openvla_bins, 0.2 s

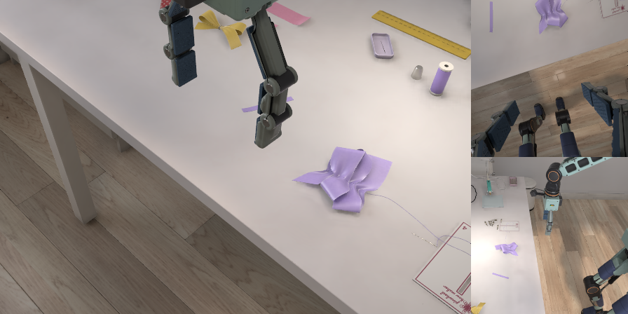R -11 -56 504, -1 66 75, 69 55 -47, 107. Camera 1327, 2 -66 -75

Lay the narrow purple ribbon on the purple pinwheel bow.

136 116 161 129 137 135 169
